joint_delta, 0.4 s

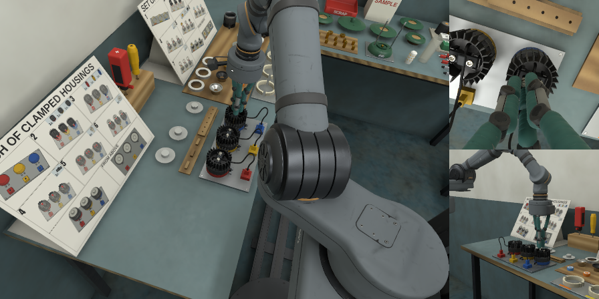R joints 24 45 54 86 -12 46 39, 361 -463 889, 0 0 -100, 87 -50 0, 8. Torso joints 822. Base. Camera 272 210 1521, 10 -62 -78, -96 -28 10

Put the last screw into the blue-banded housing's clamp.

R500498504498500499502498
